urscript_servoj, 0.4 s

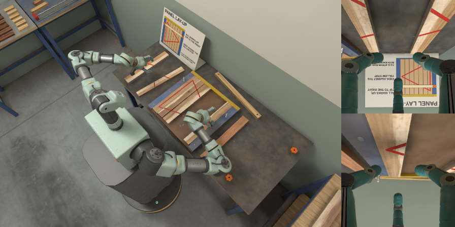R joints 53 37 -68 130 63 -119 54, 516 -142 944, 68 1 -73, 35 87 34, 66, tips 0 -41 146, 35 20 146, -36 20 147. L joints 75 86 -89 127 61 -60 14, 481 420 987, 68 0 -73, -36 87 -34, 58, tips 0 38 147, 32 -19 147, -32 -18 147. Torso joints 405. Base. Camera -12 -516 2163, 26 40 -88, 75 -66 -8
servoj([0.9284, 0.6413, -1.1906, 2.2615, 1.1070, -2.0830, 0.9467]) # right
rq_move(137) # right
set_thumb([0.000, -0.041, 0.146]) # right
set_index([0.035, 0.020, 0.146]) # right
set_middle([-0.036, 0.020, 0.147]) # right
servoj([1.3159, 1.4986, -1.5537, 2.2183, 1.0634, -1.0443, 0.2361]) # left
rq_move(151) # left
set_thumb([0.000, 0.038, 0.147]) # left
set_index([0.032, -0.019, 0.147]) # left
set_middle([-0.032, -0.018, 0.147]) # left
set_torso([0.405])
set_base([0.000, 0.000, 0.0000])

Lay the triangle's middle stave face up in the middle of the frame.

servoj([0.8417, 0.9827, -1.1076, 2.2488, 0.9850, -1.6399, 0.6129]) # right
rq_move(135) # right
set_index([0.036, 0.020, 0.146]) # right
set_middle([-0.036, 0.021, 0.146]) # right
servoj([1.3155, 1.4982, -1.5539, 2.2163, 1.0639, -1.0427, 0.2342]) # left
set_thumb([0.000, 0.037, 0.147]) # left
set_middle([-0.032, -0.018, 0.146]) # left
set_base([0.000, 0.000, -0.0003])
